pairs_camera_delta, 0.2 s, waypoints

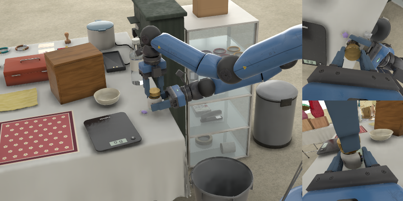R 5 11 1689, -96 28 -10, -23 -48 85, 57. L 11 -39 1665, 5 87 50, 92 -24 31, 46. Camera 899, -5 -87 -50

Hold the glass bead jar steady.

R: position x=+1 y=+0 z=+1 rotation rx=-0.1 ry=-0.1 rz=+0.2 grip=-17 | L: position x=+0 y=-3 z=-2 rotation rx=-0.8 ry=-12.8 rz=-7.4 grip=-14
